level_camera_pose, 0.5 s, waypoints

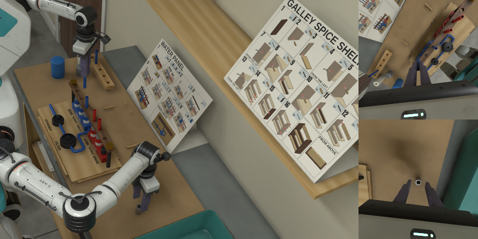R 73 1371 979, 0 100 0, 50 0 -87, 48. L -184 1207 1445, 0 100 1, -27 1 -96, 11. Base. Camera 1452, 11 69 71, 99 -15 0
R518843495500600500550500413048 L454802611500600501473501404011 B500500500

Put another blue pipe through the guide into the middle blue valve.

R518843495500600500549500413048 L453805602501600500472500404000
